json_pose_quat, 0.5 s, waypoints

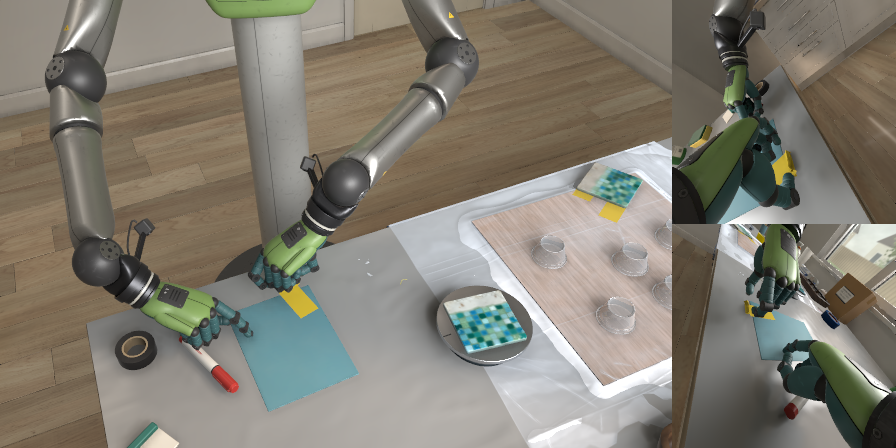R 654 -122 748, 6 17 -98, 27 95 18, 0, tips 32 78 95, 29 110 121, 5 40 64, -10 37 59, -22 37 54. L 563 8 766, 2 -2 -100, -37 93 -3, 29, tips 16 -17 107, 16 -77 108, 6 -43 74, -10 -40 66, -21 -39 60. Camera 1290 41 1598, -72 5 -69, 9 100 -2
{"right": {"position": [0.654, -0.122, 0.748], "rotation": [0.017, 0.138, 0.986, 0.087], "gripper": 0.000, "thumb": [0.032, 0.078, 0.095], "index": [0.029, 0.110, 0.121], "middle": [0.005, 0.040, 0.064], "ring": [-0.010, 0.037, 0.059], "little": [-0.022, 0.037, 0.054]}, "left": {"position": [0.563, 0.008, 0.766], "rotation": [0.006, -0.187, 0.982, -0.013], "gripper": 0.029, "thumb": [0.016, -0.017, 0.107], "index": [0.016, -0.077, 0.108], "middle": [0.006, -0.043, 0.074], "ring": [-0.010, -0.040, 0.066], "little": [-0.021, -0.039, 0.060]}}

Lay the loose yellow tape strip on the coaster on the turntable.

{"right": {"position": [0.653, -0.123, 0.744], "rotation": [0.017, 0.138, 0.987, 0.078], "thumb": [0.033, 0.078, 0.094], "index": [0.028, 0.105, 0.123]}, "left": {"position": [0.563, 0.008, 0.758], "rotation": [0.003, -0.186, 0.982, -0.012], "little": [-0.021, -0.039, 0.059]}}
